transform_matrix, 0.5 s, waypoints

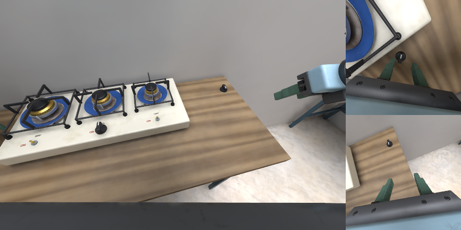R 461 -324 177, 49 4 -87, 8 -100 0, 56. L 405 583 64, -1 1 -100, -83 56 1, 44. Base. Head 0 52. Camera 201 0 419, 62 0 -79, 0 -100 0
right matrix: 0.867 0.079 0.492 0.461 0.071 -0.997 0.036 -0.324 0.493 0.004 -0.870 0.177; gripper: 0.056
left matrix: -0.565 -0.825 -0.011 0.405 -0.825 0.565 0.010 0.583 -0.002 0.014 -1.000 0.064; gripper: 0.044
base: 0.000 0.000 0.000
head: 0.002 0.908

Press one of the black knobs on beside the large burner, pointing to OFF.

right matrix: 0.868 0.080 0.490 0.461 0.072 -0.997 0.035 -0.324 0.491 0.005 -0.871 0.177
left matrix: -0.579 -0.815 -0.011 0.406 -0.815 0.579 0.001 0.583 0.005 0.009 -1.000 0.022
head: 0.005 0.908
